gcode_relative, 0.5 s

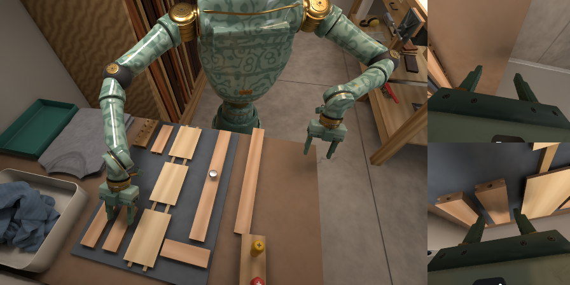R 658 -497 856, 54 -18 -82, 31 95 0, 62. L 497 208 893, 34 -11 -93, 32 95 0, 70. Base. Camera 913 -185 1569, -60 2 -80, 8 100 -3

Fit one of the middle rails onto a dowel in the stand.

T1 G91 G1 X0.5 Y0.5 Z-22.9
